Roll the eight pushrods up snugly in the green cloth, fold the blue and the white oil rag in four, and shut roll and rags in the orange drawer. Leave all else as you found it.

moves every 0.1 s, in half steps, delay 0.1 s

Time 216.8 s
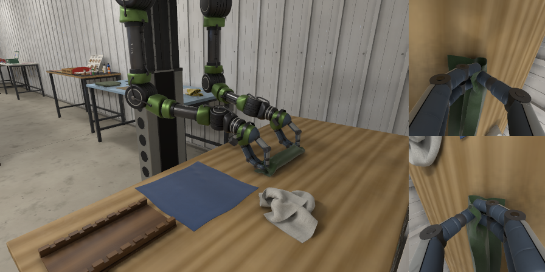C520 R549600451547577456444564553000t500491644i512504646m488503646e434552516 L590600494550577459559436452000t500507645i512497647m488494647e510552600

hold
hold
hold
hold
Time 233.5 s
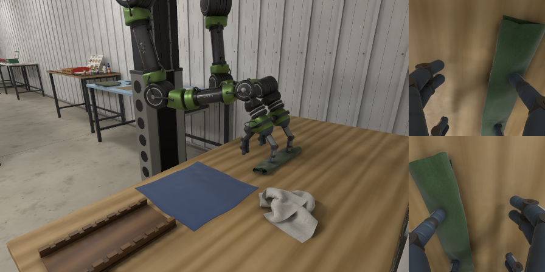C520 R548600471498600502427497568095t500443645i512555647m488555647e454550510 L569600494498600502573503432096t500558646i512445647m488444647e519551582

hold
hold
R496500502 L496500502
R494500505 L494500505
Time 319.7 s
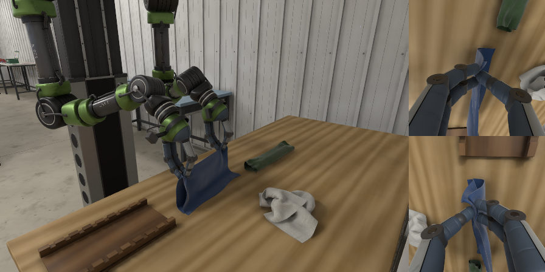C520 R484583406517598487422521559000t500489646i512505647m488505647e382552454 L511583452518598489582479446000t500508645i512496646m488497647e452552545

R475526514495500494500 L475528516495500494500
R474526515496500492500 L475528516496500492500
R475526516494500491500 L475528516496500492500
R474528515493500492500 L477528518496500492500
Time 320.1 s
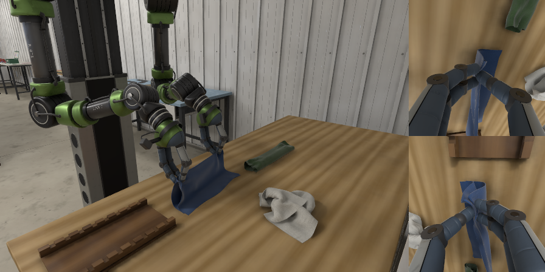C520 R481588409520597485423525558000t500489646i512505647m488505647e376552457 L508588454521597486581474447000t500508645i512496646m488497647e451551551

R476528515495500494500 L476528515495500494500
R475528514495500494500 L476528515495500494500
R475526514495500494500 L476526515495500494500
R476526515495500494500 L478526516495500494500
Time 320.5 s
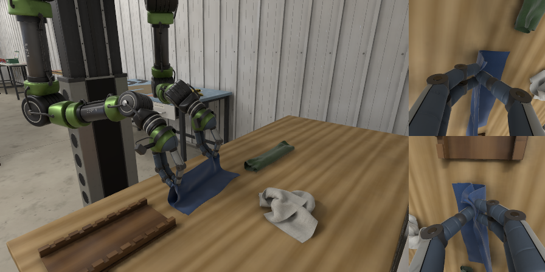C520 R477592411524595482424530557000t500489646i512505647m488505647e369551459 L504592456525595483580470448000t500508645i512496646m488497647e450550556

R478524513496500495500 L479524514496500495500
R480520513496500495500 L480522513498500496500
R483518510 L482520511498500496500
R484516508 L483518512
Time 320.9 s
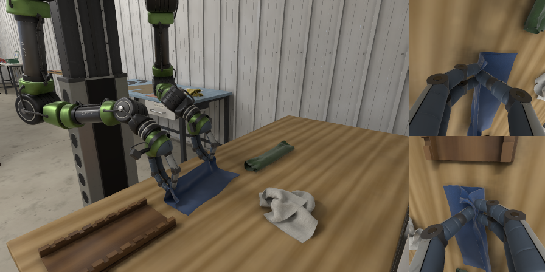C520 R474596413527594480425534557000t500489646i512505647m488505647e363550460 L501596458528594481579466449000t500508645i512496646m488497647e450548561

R484516508498500499500 L484516511498500496500
R484516508497500498500 L484516511
R484516508 L484516511
R486514509498500496500 L484516511498500499500
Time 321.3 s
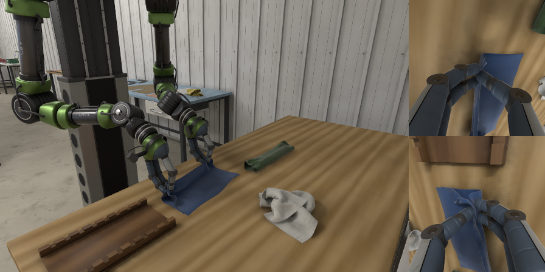C520 R472599414528594478425535556000t500489646i512505647m488505647e360550461 L499599459530593480578464449000t500508645i512496646m488497647e451548563

R486514509 L487514510
R487512508 L488512509498500499500
R491510506 L492510507
R492506504 L494508505
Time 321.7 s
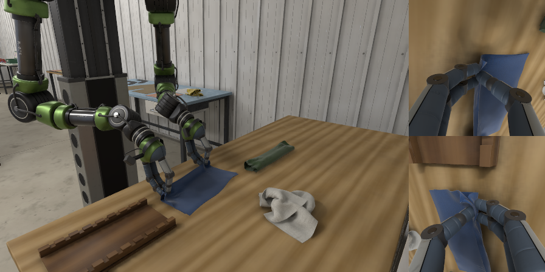C520 R469601415530593478426537556000t500489646i512505647m488505647e357549461 L497601460531593480578463449000t500508645i512496646m488497647e451547565

hold
hold
hold
hold
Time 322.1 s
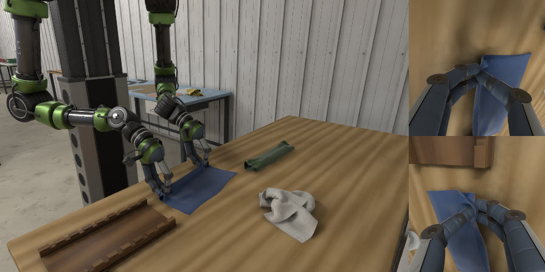C520 R469602416530593478426537556000t500489646i512505647m488505647e356549462 L496602461531593479578463449000t500508645i512496646m488497647e452547566

R496500502t500516492i500488494m500489494 L496500505t500493496i500505497m500507496
R492500504t500505496i500500497m500501497 L492498507t500502499i500496500m500496499
R488498506t500491499i500513499m500513499 L488498509t500512501i500485501m500484500
R487498508t500486500i500518500m500517500 L487496508t500516501i500482501m500481500
R486496509t500484501i500518501m500517501 L487496508498500499500t500515501i500484500m500483500
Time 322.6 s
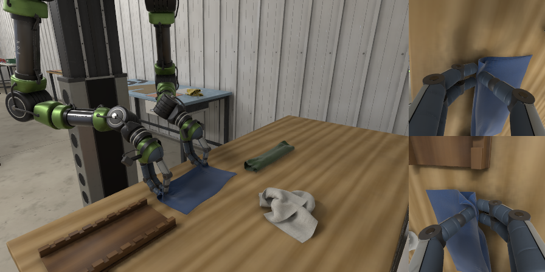C520 R468602416530593478426537556001t500489644i512507646m488508645e355548462 L495602462531593480578463449001t500511644i512492646m488493646e452547567

R488496509t500492501i500510501m500510501 L485496506t500508500i500491500m500491500
R487498508i500504500m500503500 L487498508t500502500
R487498508 L487498508i500499500
R486498509 L487498508
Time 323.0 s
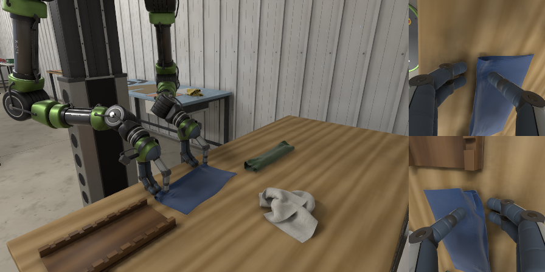C520 R465602418530593478426537556031t500475646i512523647m488523647e353548462 L493602463531593479578462449030t500524645i512477647m488477646e453546568

R488498509 L487498508
R488498509 L487498508
R488498509 L487498508
R491498506
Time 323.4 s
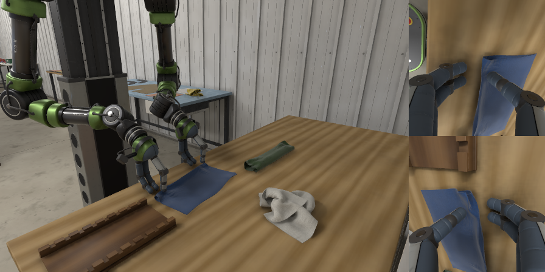C520 R464601419530593478426537556030t500476646i512523647m488523646e351547462 L491601464531593479578462449030t500524645i512477646m488477646e454546570

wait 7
L498500499
hold
hold
L499500502
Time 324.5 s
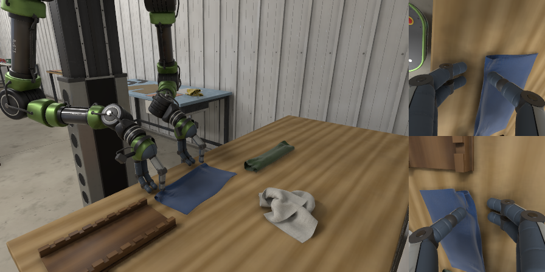C520 R463601419530593478426537556030t500476646i512523647m488523646e350547462 L490601464531593479578462449030t500524645i512477646m488477646e455545570

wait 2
R499496502 L499496502502500501500
R497494500500502503500 L499494502503500502500
R496486502504504505500 L497486500504500505500
R496480502507506508500 L497480500506500509500
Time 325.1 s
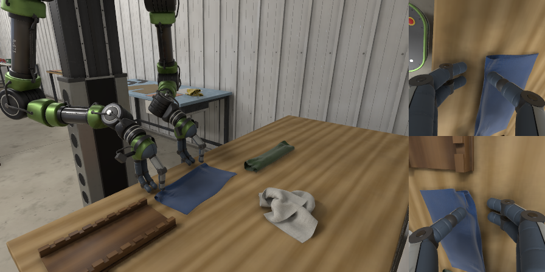C520 R463601419529593478426537556030t500476646i512523647m488523646e350547462 L490601465530593480578464449030t500524645i512477646m488477646e455545570

R498474503509506512500 L499474502507500510500
R500470503510508513500 L500470503509500514500
R506466505512512514500 L507464500511500516500
R514460505514516515500 L516460499511502518500
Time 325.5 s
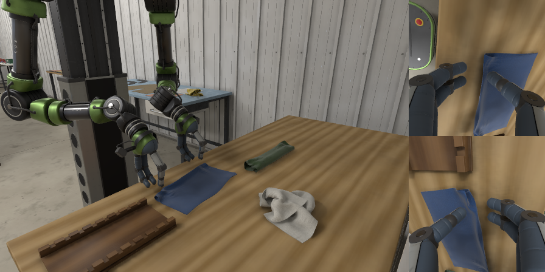C520 R462597420523596481426529561030t500476646i512523647m488523646e352547462 L490597465524596484580471448030t500524645i512477646m488477646e454546569

R524458505518522516500 L525454496513502520500
R534454505518526516500 L536450495513502520500
R538452506520528517500 L542448494514502521500
R540452507520530517500 L545448494514504521500
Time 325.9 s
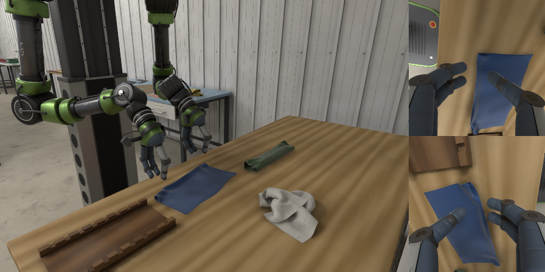C520 R466590421513598488432517572030t500476646i512523647m488523646e362550459 L494590464514599490582483445030t500524645i512477646m488477646e450548563

R538454506518528516500 L543452492513504520500
R535458506516526515500 L538456493512504517500
R526468505512520511500 L528466496509504512500
R518478503508514509500 L520474497507502508500
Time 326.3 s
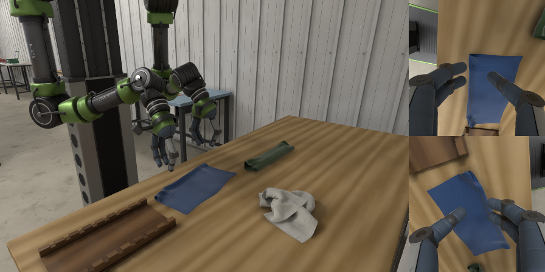C520 R472583422503600497443504582030t500476646i512523647m488523646e377552455 L500583463503600498582496443030t500524645i512477646m488477646e449550552

hold
R503492502
hold
L499498502
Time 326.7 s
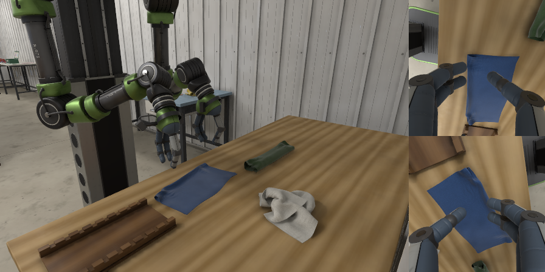C520 R474581422500600500447500585030t500476646i512523647m488523646e384552454 L502580463500600500582500442030t500524645i512477646m488477646e451551547

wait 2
R502500501500502500500t500492500i500508500m500508500 L502498504t500502500i500498500m500498500
R503502502500506500500t500483500i500517500m500517500 L505498506500498500500
R508504506500512500500t500476500i500524500m500524500 L511498508
R516506509500518500500t500473500i500527500m500528500 L516498512500496500500
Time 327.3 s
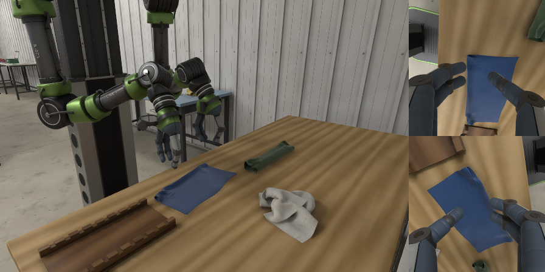C520 R474581422500600500448500585043t500469646i512529647m488529647e385552454 L503580463500600500582500443032t500525646i512476646m488476646e451551547

R522506511501524498500t500472500i500528500m500528500 L524496515500494500500
R526508512501528498500t500472499i500528499m500529499 L528496519500492500500
R528510513500532500500t500482500i500517500m500519500 L530496520500492500500
R529510514500532500500t500489499i500512499m500512499 L532496521500490500500
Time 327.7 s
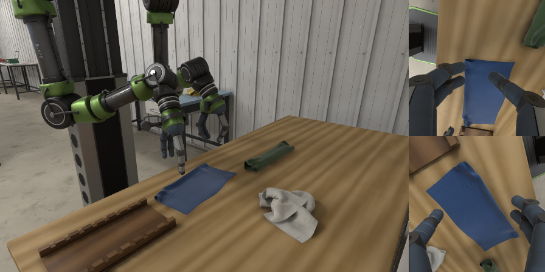C520 R477583423500600500458500591109t500436646i512562648m488562647e388552453 L506580466500600500584500445033t500526646i512475647m488475646e450551546

R529508514500532500500 L532496521500492500500
R529508514500532500500m500501500 L532496521500490500500
R529510514500532500500 L532496521500492500500
R529510514500532500500 L530496520500492500500
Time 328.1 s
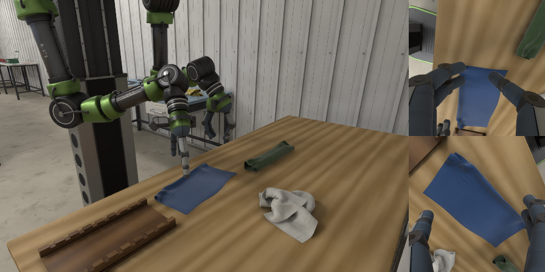C520 R482584425500600500473500596126t500425646i512574647m488574646e395551453 L511579468500600500586500449033t500526646i512475647m488475646e450551545

R526512512500532500500 L530496520500492500500
R524512511500532500500 L528496519501492498500
R520516510500532500500 L526496515501492498500
R518518509501532498500 L523498512
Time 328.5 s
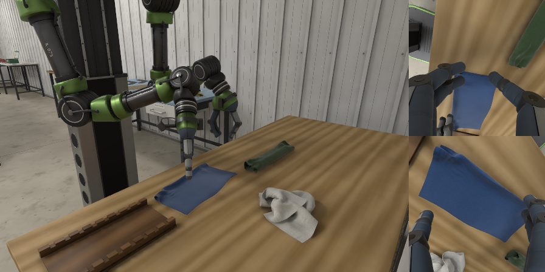C520 R487586427500600500493500600126t500425645i512574646m488574647e402550453 L517579472500600500588500453033t500526646i512475647m488475646e450552543

R515520506500534500500 L523498510500494500500
R514520505500534500500 L521498508
R511522506500532500500 L521498508500494500500
R511522506500532500500 L521500508
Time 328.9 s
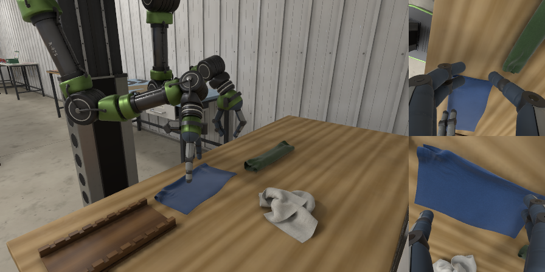C520 R490590429500600500512500599126t500425645i512574646m488574647e407548453 L521579474500600500590500456033t500526646i512475647m488475646e451552542

R508522506500532500500 L521500508500494500500
R509522504500532500500 L521498508
R509522504500528500500 L520498507500496500500
R508522503500526500500 L517498508
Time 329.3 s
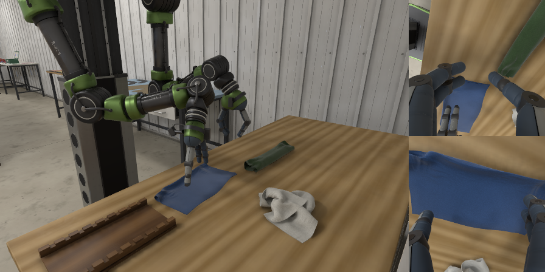C520 R492593429500600500530500596126t500425645i512574646m488574647e411547452 L525579475499600500591501459033t500526646i512475647m488475646e452552540

R505520504500520500500 L512498507501496498500
R503520502500516500500 L509498504
R500520503 L505498504
R499520502501506498500 L502498504
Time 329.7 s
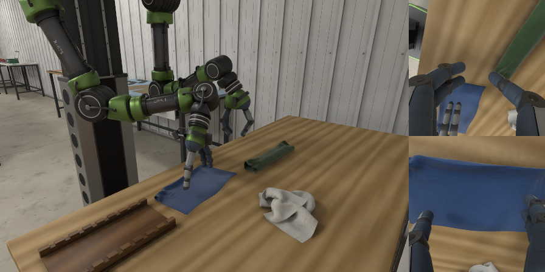C520 R493597430500600500541500591126t500425645i512574646m488574647e414546452 L528579476500600500592500460033t500526646i512475647m488475646e453552539

R497518500 L502500504
R497516500
R498512499 L500500503
R498508499
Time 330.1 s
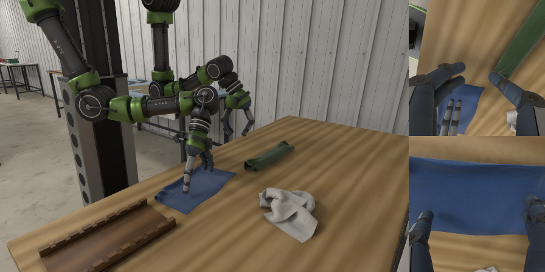C520 R493600430500600501544499590126t500425645i512574646m488574647e415546452 L528579476500600500592500461033t500526646i512475647m488475646e453552539

R497504500 L499498502
hold
hold
hold
